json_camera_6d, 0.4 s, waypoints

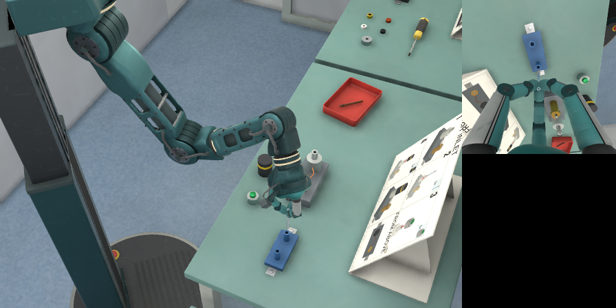R 139 134 1394, 5 66 75, -34 -69 64, 1, tips 0 -9 152, 7 4 152, -8 4 152. Base. Camera 1272, -5 -66 -75
{"arm": {"position": [0.139, 0.134, 1.394], "rotation": [-0.938, 0.287, -0.193, -0.342, -0.690, 0.638], "gripper": 0.001, "thumb": [0.000, -0.009, 0.152], "index": [0.007, 0.004, 0.152], "middle": [-0.008, 0.004, 0.152]}, "base": [0.000, 0.000, 0.000]}

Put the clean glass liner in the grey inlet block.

{"arm": {"position": [0.158, 0.057, 1.394], "rotation": [-0.848, 0.418, -0.325, -0.528, -0.615, 0.586], "gripper": 0.000, "thumb": [0.000, 0.000, 0.147], "index": [-0.006, -0.003, 0.144], "middle": [0.004, -0.002, 0.144]}, "base": [0.000, 0.000, 0.000]}
